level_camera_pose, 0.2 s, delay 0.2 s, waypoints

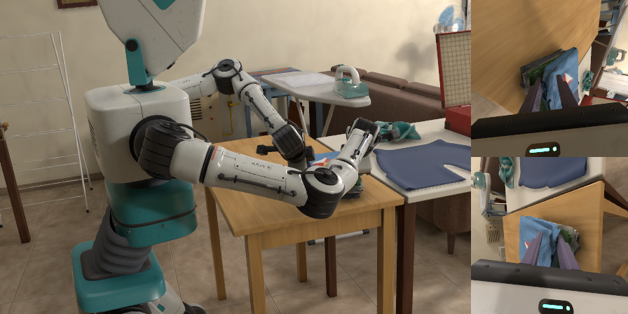R 304 493 1303, 7 64 76, -2 77 -64, 34. L 170 492 1304, 28 62 73, 2 -76 64, 34. Base. Camera 582, -3 31 95, 100 9 0
R576623576507564576498577436034 L542623576528562573502424564034 B500500500

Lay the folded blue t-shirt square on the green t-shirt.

R576623573507567574498574433034 L542623573532564570502426567034
